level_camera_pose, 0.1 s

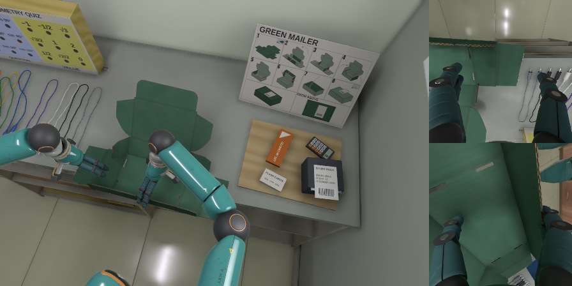R -170 974 286, -18 95 -26, -53 -32 -79, 126, tips 0 -75 145, 12 74 147, -12 74 147. L -404 908 333, 1 100 5, -97 0 24, 126, tips 0 75 145, 12 -74 147, -12 -75 146. Base. Camera 1855, 2 91 42, 100 -3 0
R458743321482595474447468421126t500500500i500500500m500500500 L399727333501600505403500524126t500500500i500500500m500500500 B500500500

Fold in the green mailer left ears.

R458746322481594471448466422126t500493497m500495502 L390728325499600498403499524126i500500499
